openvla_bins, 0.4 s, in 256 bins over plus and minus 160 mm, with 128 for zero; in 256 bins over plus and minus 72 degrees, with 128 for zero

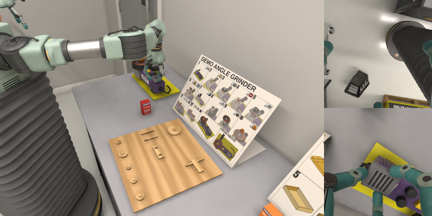R -29 -159 1088, 0 80 60, -53 -51 67, 41, tips 0 -26 145, 25 14 146, -27 15 146. L -776 -432 1098, 0 79 61, 95 19 -25, 142, tips 0 82 147, 71 -41 147, -71 -41 147. Base. Camera 663, 0 -79 -61

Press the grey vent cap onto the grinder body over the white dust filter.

129 122 145 127 130 130 46 128 128 128 127 129 128 128 128 128 128 128 128 128 128 128 255 128 128 128 128 128 128 128 128 128 128 128 128
